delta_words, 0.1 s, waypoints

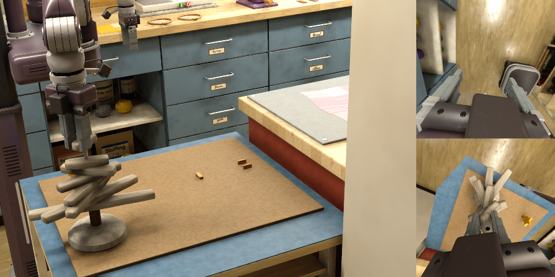R -290 489 1138, 0 100 0, -87 0 49, 27. L -341 607 2371, 0 100 0, 39 0 -92, 94. Base. Camera 737, -2 40 92, 100 5 0

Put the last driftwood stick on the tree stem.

R down 14 ccw 1 close 10 L right 0 B501500500
